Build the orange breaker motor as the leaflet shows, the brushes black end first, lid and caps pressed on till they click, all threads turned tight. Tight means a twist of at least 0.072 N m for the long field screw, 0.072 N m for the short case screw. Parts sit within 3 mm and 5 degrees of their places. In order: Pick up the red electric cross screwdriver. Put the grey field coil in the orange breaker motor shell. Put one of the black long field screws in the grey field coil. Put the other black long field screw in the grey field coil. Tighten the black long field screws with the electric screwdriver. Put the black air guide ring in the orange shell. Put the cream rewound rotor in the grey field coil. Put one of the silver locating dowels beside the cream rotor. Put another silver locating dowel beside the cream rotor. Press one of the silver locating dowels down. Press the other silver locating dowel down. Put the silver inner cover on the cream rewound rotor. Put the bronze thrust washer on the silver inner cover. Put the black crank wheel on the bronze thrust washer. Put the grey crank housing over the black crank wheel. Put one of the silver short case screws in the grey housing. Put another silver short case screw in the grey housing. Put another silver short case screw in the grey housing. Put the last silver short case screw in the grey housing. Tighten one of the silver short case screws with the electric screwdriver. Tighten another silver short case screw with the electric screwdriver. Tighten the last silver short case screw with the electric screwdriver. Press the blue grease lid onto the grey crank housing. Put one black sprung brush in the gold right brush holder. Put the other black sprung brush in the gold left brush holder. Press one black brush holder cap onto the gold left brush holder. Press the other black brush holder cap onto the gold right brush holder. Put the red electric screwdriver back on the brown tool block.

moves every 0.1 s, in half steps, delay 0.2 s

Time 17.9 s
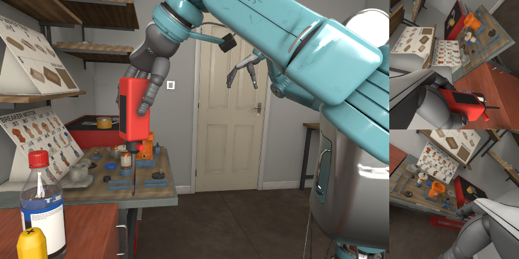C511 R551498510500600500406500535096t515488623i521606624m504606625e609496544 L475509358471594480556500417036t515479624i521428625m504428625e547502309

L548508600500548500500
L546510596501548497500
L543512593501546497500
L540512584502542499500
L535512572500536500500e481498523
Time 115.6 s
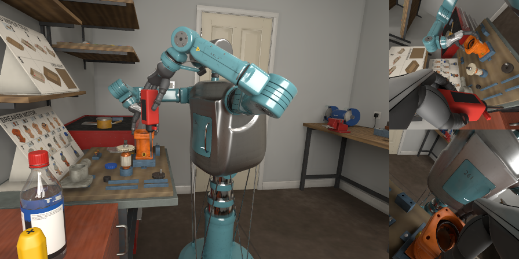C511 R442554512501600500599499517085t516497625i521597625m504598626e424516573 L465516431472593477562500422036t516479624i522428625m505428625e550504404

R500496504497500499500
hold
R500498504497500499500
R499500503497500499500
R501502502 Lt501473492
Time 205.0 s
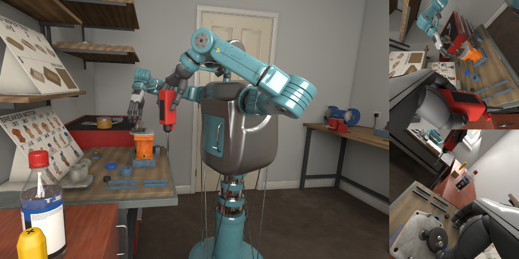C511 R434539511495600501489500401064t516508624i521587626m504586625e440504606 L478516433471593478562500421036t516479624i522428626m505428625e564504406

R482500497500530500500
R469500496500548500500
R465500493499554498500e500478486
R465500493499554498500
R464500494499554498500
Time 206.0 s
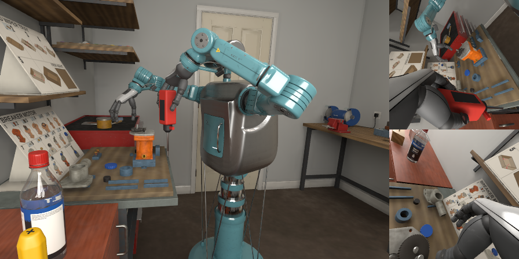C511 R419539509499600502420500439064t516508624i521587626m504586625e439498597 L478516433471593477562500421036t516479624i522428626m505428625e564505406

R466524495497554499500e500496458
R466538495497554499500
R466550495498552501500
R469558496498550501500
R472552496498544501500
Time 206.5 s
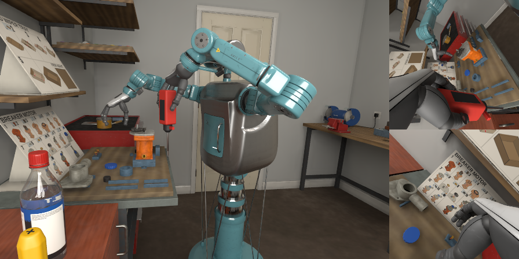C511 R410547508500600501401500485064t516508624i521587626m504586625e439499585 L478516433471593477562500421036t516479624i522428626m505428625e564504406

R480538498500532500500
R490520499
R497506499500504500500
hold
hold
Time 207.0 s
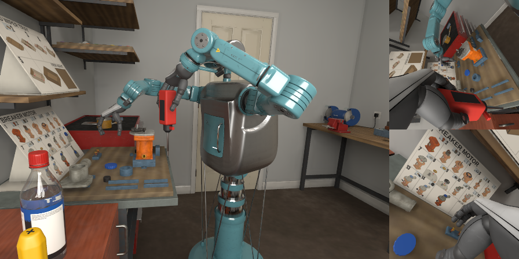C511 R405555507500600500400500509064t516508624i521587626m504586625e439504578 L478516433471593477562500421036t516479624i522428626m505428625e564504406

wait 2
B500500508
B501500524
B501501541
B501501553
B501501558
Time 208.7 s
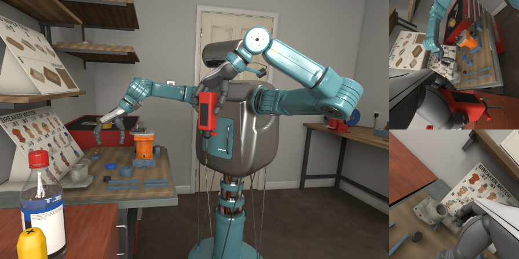C511 R419555468500600500401500483064t516508624i521587626m504586625e433504545 L509516416478593471580500440036t516479624i522428626m505428625e599504412

R473512486t499495500i500504500m500505500
R444526471t499491500i500508500m500509500
R427534463m500508500
R423536463t500495500
R429534464
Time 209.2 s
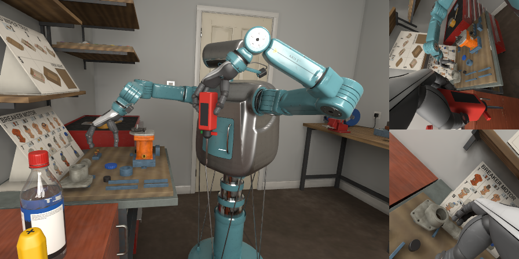C511 R410560463501600501401501483078t515501624i521593626m504594625e435507541 L509516416478593471580500440036t516479624i522428626m505428625e599504412

R438530468
R448524473
R459518479
R477510489
R492502495
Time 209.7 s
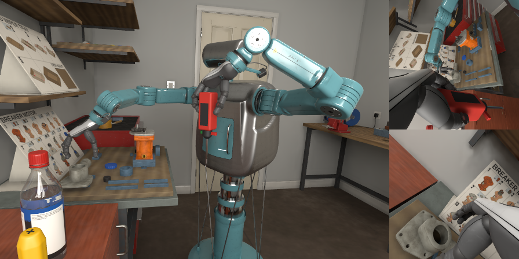C511 R394567456501600501401501483081t515499624i521595626m504595625e442514529 L509516416478593471580500440036t516479624i522428626m505428625e599504412

hold
hold
R500522500
R500542500
R501548502
R501542502
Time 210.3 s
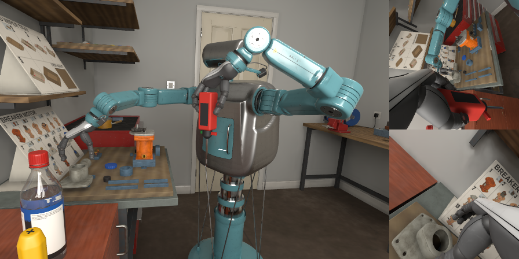C511 R393571455500600500401500483081t515499624i521595626m504595625e443517528 L509516416478593471580500440036t516479624i522428626m505428625e599504412

R500534500
R500526500e505506497
R500514500
hold
hold
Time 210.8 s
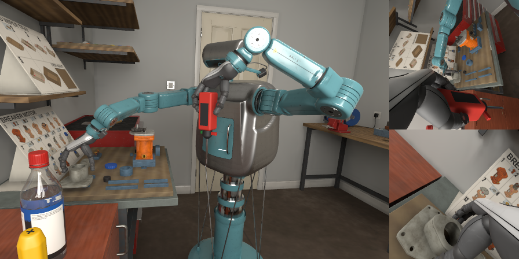C511 R393580455500600500401500483081t515499624i521595626m504595625e444520527 L509516416478593471580500440036t516479624i522428626m505428625e599505412

Rt500503500i500498500m500497500
Rt500508500i500493500m500492500
Rt500512500i500489500m500488500
Rt500511500i500489500m500488500
Rt500511500i500489500m500488500
Rt500498500i500489500m500488500 Lt501473492m500507499
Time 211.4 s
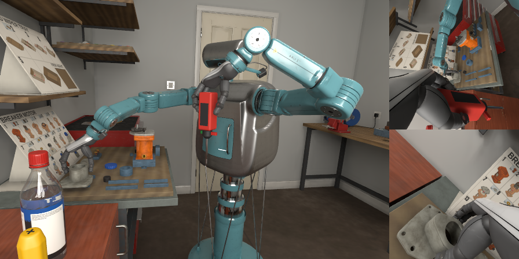C511 R393580455500600500401500483061t515508625i521585626m504584625e444520527 L509516416478593471580500440036t516479624i522428626m505428625e599504412

Rt500504500i500498500m500499500
Rt501516499i500494499m500499499
Rt502530496i500490498m500498498
Rt502529496i499487498m500494498
R500500500t502528495i499482497m501489498
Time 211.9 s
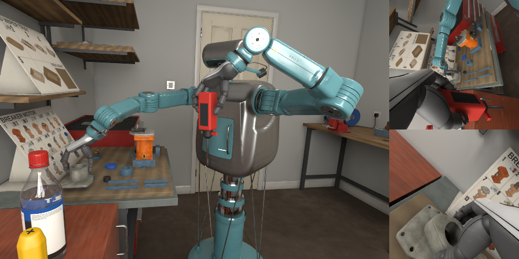C511 R393580455500600500401500483056t515510625i521582625m504582625e444520527 L509516416478593471580500440036t515479624i522428626m505428626e599504412

Rt501527495i499480497m501488498
R500498500
R500490500
R500478500
R500464500
R502452503500498500500
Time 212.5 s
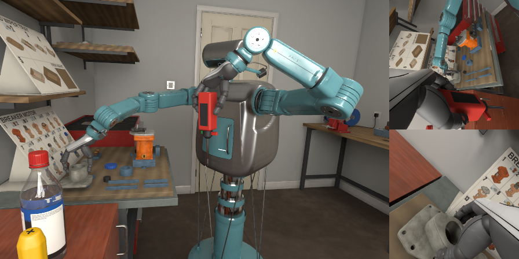C511 R393579455500600500401500483055t515511625i521582625m504581625e444519528 L509516416478593471580500440036t515479624i522428626m505428626e599505412

R510434513500488500500
R519422526500478500500 Lt503473492m500508498
R525410536500472500500
R530400540500470500500e461444578
R532396541499468498500e470444577
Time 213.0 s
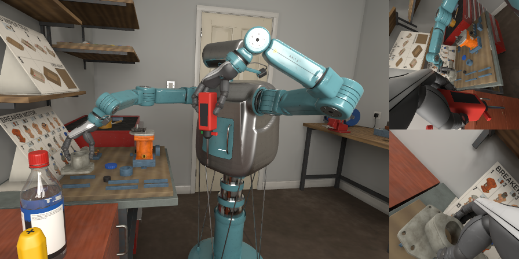C511 R396563459500600500404500472055t515511625i521582625m504581625e435510539 L509516416478593471580500440036t516479624i522428626m505428626e599505412

R533398543499466498500e478448570
R536404551502460499500e482458577
R540416557502454499500e484466585
R546438563499448498500
R551460567499444498500
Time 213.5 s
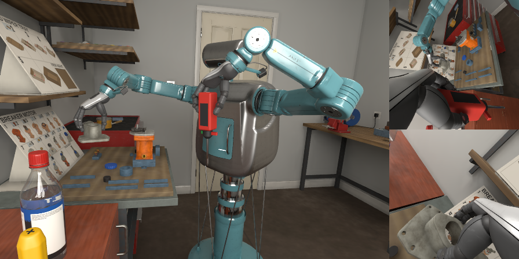C511 R405538471499600500418500443055t515511625i521582625m504581625e429498560 L509516416478593471580500440036t516479624i522428626m505428626e599504412

R553480571502442499500
R551492572502442499500
R551498572501442497500
R553498571501442497500
R553498571502442499500
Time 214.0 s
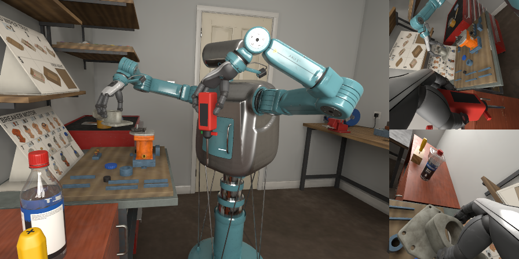C511 R418531489499600500457500410055t515511625i521582625m504581625e427500584 L509516416478593471580500440036t516479624i522428626m505428626e599504412

R553498571500442500500e512516568
R551502567499444498500e513514560
R545508561501450497500e514514553
R529524539501468497500
R513536518502486499500
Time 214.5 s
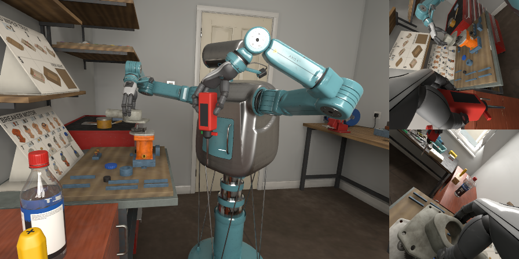C511 R431531507499600500507500400055t515511625i521582625m504581625e430505601 L509516416478593471580500440036t516479624i522428626m505428626e599504412

R505528504502496499500
hold
R500498500
hold
R500500500
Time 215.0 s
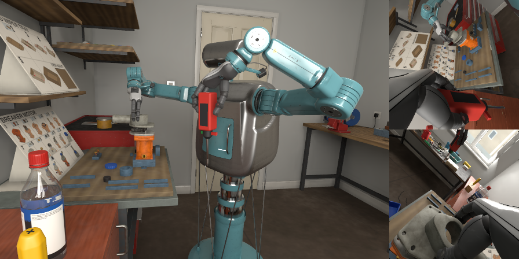C511 R434537511500600500517500402055t515511625i521582625m504581625e431507603 L509516416478593471580500440036t516479624i522428626m505428626e599504412

R499510498501500497500
R497520499501502494500 Lt504473492m499508497
R498522501
R501520502
R503512501
hold
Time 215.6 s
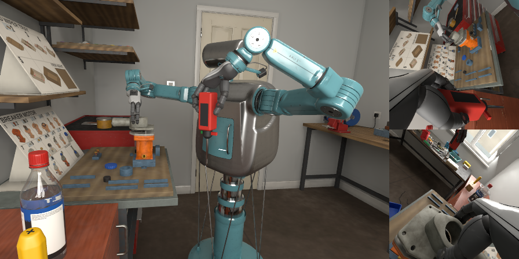C511 R434541511502600501516501401055t515511625i521582625m504581625e431509604 L509516416478593471580500440036t517479624i522428626m504429626e599504412

R500498500
hold
R500498500 Lt501473492
R500502500
R500508500501498502500
R500510500
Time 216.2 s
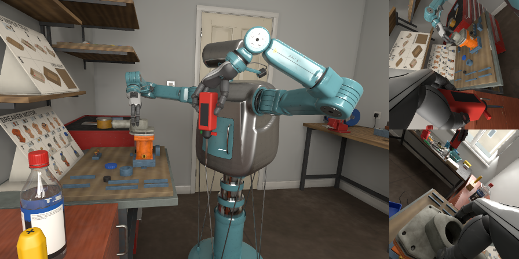C511 R434543511502600501516501401055t515511625i521582625m504581625e431509604 L509516416478593471580500440036t517479624i522428626m504429625e599504412

R500508500
hold
R501500502
hold
Lt500473492m501507498
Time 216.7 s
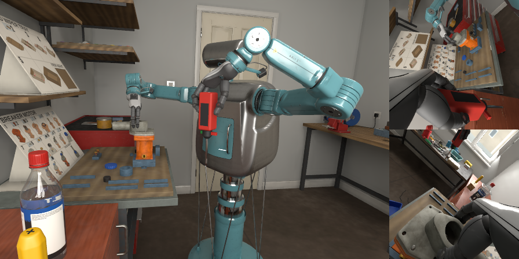C511 R434544511501600501517501402055t515511625i521582625m504581625e431510604 L509516416478593471580500440036t517479624i522428626m504429625e599504412

R500502500t501521497i499486499m500492499
Rt500507500i500495500m500497500
Rt500499500i500501500m500501500
Rt500499500i500501500m500501500
Rt500499500i500502500m500502500
Rt500498500i500502500m500503500
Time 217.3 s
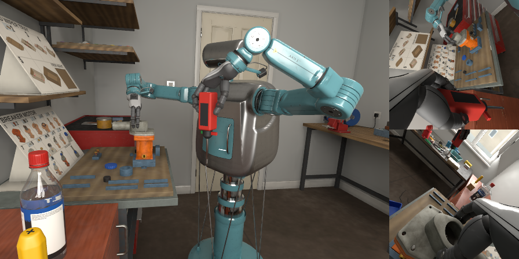C511 R434545511502600501517501402060t515508625i521584626m504583625e431510604 L509516416478593471580500440036t516479624i522428626m505428626e599504412

Rt500495500i500506500m500506500
Rt500490500i500511500m500511500
Rt500492500i500508500m500509500
Rt500496500
R500496500
R500486500
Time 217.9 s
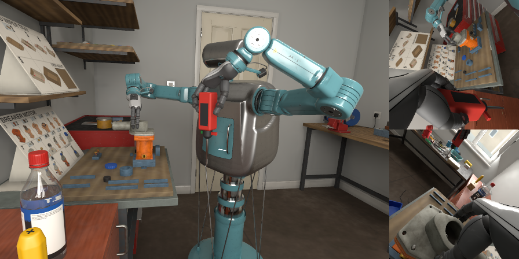C511 R434545511502600501517501402079t515499625i521593626m504594625e431510604 L509516416478593471580500440036t516479624i522428626m505428626e599504412

R500474500
R501464502
R501462502
R500474500
hold
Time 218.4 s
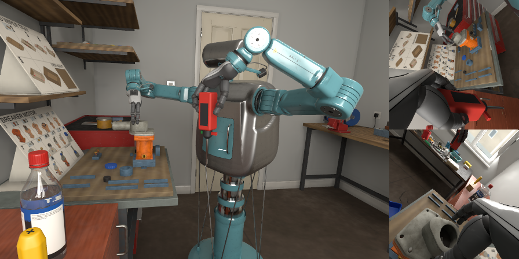C511 R434538511501600501517501401079t515500625i521593626m504594625e431508603 L509516416478593471580500440036t516479624i522428626m505428626e599504412

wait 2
Ri500501500
Rt500497500i500504500m501502500
Rt500493499i501508499m501506500
Rt500490499i502508500m502510500
Rt500491499i502507500m502510500
Rt500494499i502505499
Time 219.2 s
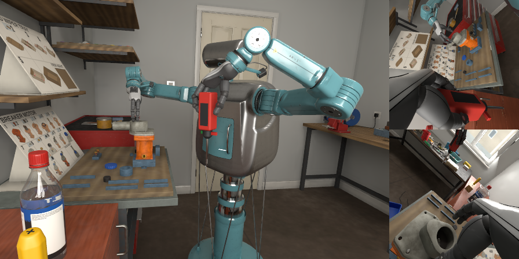C511 R434537511502600501517501402087t515496624i522599625m505597625e430508602 L509516416478593471580500440036t516479624i522428626m505428626e599504412

hold
hold
Rm500501500
R499482503500496500500t500505501i500491501m500495500
R500448507500490500500t500511501i500485501m500489500
